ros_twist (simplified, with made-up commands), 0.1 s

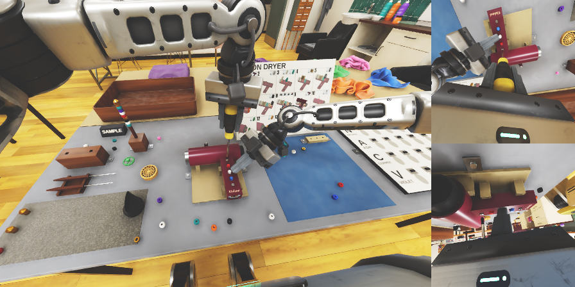R 356 -106 74, -17 68 -71, -97 -25 0, 0. L 402 -87 214, 0 0 -100, 42 91 0, 29. Base. Head -8 47. Camera 119 -11 455, 68 -9 -73, -13 -99 0

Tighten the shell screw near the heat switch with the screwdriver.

right_twist: {linear: {x: 0.000, y: 0.000, z: 0.000}, angular: {x: 0.00, y: 0.00, z: 0.00}}
right_gripper: {position: 0.000}
left_twist: {linear: {x: -0.003, y: 0.003, z: 0.001}, angular: {x: -0.02, y: -0.02, z: 2.21}}
left_gripper: {position: 0.020}
cmd_vel: {linear: {x: 0.000, y: 0.000}, angular: {z: 0.00}}
head: {pan: 0.00, tilt: 0.00}
